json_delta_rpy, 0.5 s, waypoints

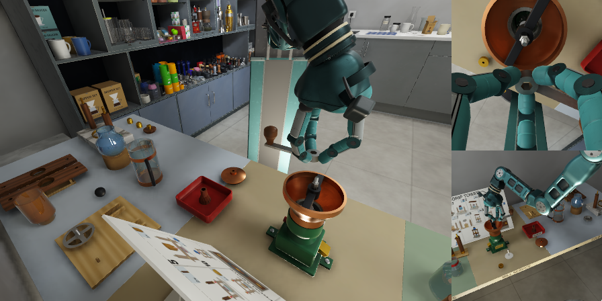R 557 33 235, -1 0 -100, -45 -89 0, 17, tips 0 -16 151, 13 8 151, -16 10 152. Base. Camera 873 -66 447, -81 -15 -56, -16 99 -3

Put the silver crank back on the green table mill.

{"arm": {"position": {"x": 32.9, "y": 4.0, "z": -3.8}, "rotation": {"roll": 0.0, "pitch": -0.3, "yaw": 0.0}, "grip": 0.01, "thumb": {"thumb_x": 0.0, "thumb_y": 24.8, "thumb_z": -14.5}, "index": {"index_x": -30.0, "index_y": -15.0, "index_z": -22.0}, "middle": {"middle_x": 31.4, "middle_y": -18.7, "middle_z": -23.2}}}
